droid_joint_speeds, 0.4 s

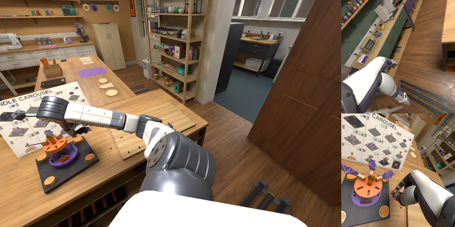R joints 38 50 -21 103 23 -104 77, 576 -444 193, 14 5 -99, 47 -88 3, 0, tips 15 36 124, 16 56 125, 6 45 63, -10 42 56, -22 41 51. L joints 58 55 -31 112 58 -97 35, 555 312 301, 0 0 -100, -100 0 0, 96, tips 15 12 123, 21 -106 124, 4 -106 125, -13 -107 122, -28 -104 102. Torso joints 765. Base. Head -81 37. Camera 64 -86 630, 13 -78 -61, -99 -16 0

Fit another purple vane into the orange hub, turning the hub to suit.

[0.30, -0.32, -0.21, -0.39, -0.25, -0.03, 0.06, 1.00, 0.000, 0.000, 0.000, 0.000, 0.000, 0.000, 0.000, 0.000, 0.000, 0.000, 0.000, 0.000, 0.000, 0.000, 0.000, 0.00, 0.00, 0.00, 0.00, 0.00, -0.01, 0.00, 0.00, 0.000, 0.000, 0.000, 0.000, 0.000, 0.000, 0.000, 0.000, 0.000, 0.000, 0.000, 0.000, 0.000, 0.000, 0.000, 0.000, 0.000, 0.000, 0.000, 0.00, 0.00]
